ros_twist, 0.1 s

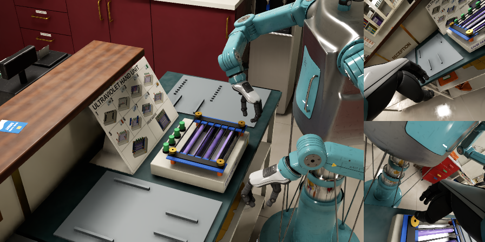R 306 -57 154, 0 0 -100, -60 80 0, 30, tips 15 25 124, 24 69 125, 6 69 125. L 351 443 203, 0 0 -100, -99 17 0, 29, tips 15 -25 124, 23 -69 125, 7 -69 125. Base. Camera 568 1322 1070, 0 -83 -56, -100 2 -2

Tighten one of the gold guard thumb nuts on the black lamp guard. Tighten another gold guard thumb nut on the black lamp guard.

right_twist: {linear: {x: -0.036, y: 0.013, z: 0.002}, angular: {x: -0.01, y: 0.00, z: 1.65}}
right_gripper: {position: 0.030}
right_thumb: {thumb_x: 0.000, thumb_y: 0.000, thumb_z: 0.000}
right_index: {index_x: 0.000, index_y: 0.000, index_z: 0.000}
right_middle: {middle_x: 0.000, middle_y: 0.000, middle_z: 0.000}
left_twist: {linear: {x: 0.000, y: 0.000, z: 0.000}, angular: {x: 0.00, y: 0.00, z: 0.00}}
left_gripper: {position: 0.030}
left_thumb: {thumb_x: 0.000, thumb_y: 0.000, thumb_z: 0.000}
left_index: {index_x: 0.000, index_y: 0.000, index_z: 0.000}
left_middle: {middle_x: 0.000, middle_y: 0.000, middle_z: 0.000}
cmd_vel: {linear: {x: 0.000, y: 0.000}, angular: {z: 0.00}}
